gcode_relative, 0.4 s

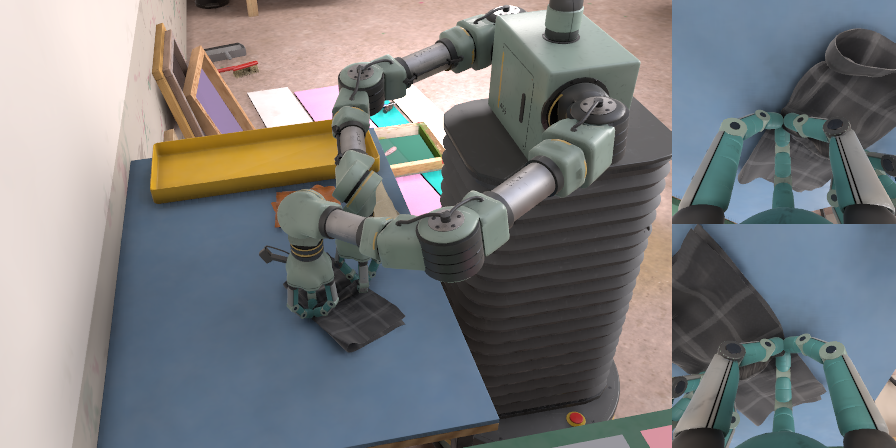R 455 162 12, 0 0 -100, -85 53 0, 1, tips 0 -8 143, 7 3 142, -10 4 143. L 560 217 12, 0 0 -100, -4 -100 0, 2, tips 0 9 143, 8 -5 143, -6 -6 142. Base. Camera 619 1151 961, -10 -78 -62, -98 16 -5

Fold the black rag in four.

T1 G91 G1 X0.4 Y0.2 Z7.3 A0.0 B0.0 C0.0 S0.0
T1 M100 (index) -1.2 -1.1 -0.2
T2 G91 G1 X-0.4 Y-0.2 Z8.3 A0.0 B0.0 C0.0 S0.0
T2 M100 (index) -1.2 1.1 -0.8
T2 M100 (middle) 1.0 0.5 -0.6
